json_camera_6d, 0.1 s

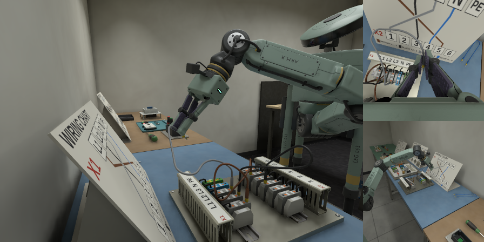R 0 15 464, -55 83 -6, -55 -32 77, 6. Base. Camera 307, -2 -98 -19
{"arm": {"position": [0.000, 0.015, 0.464], "rotation": [-0.623, -0.459, -0.634, -0.553, -0.315, 0.771], "gripper": 0.006}, "base": [0.000, 0.000, 0.000]}

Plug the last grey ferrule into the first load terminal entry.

{"arm": {"position": [0.045, 0.013, 0.447], "rotation": [-0.649, -0.497, -0.576, -0.509, -0.279, 0.814], "gripper": 0.000}, "base": [0.000, 0.000, 0.000]}
